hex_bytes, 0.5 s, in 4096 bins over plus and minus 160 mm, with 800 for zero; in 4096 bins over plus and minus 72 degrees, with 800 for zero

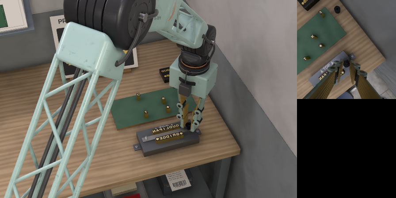R 118 1012 920, 0 100 0, 87 0 -50, 23. Base. Camera 1077, -1 70 71, 100 1 0

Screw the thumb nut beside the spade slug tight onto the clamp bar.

8027FF802801807CD2FFF800800800
